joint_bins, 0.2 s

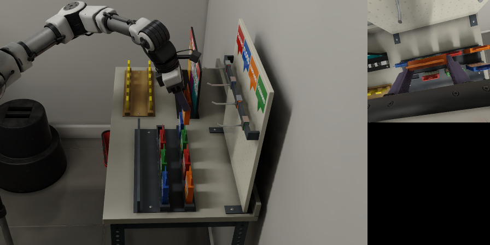R joints -52 102 75 103 -85 -86 -53, 810 -8 238, 42 -1 -91, 0 -100 1, 64. Torso joints 663. Base. Camera 677 -1064 971, 10 79 -61, 99 -8 6

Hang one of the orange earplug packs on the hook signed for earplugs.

152 134 131 108 128 126 124 143 127 128 128 128
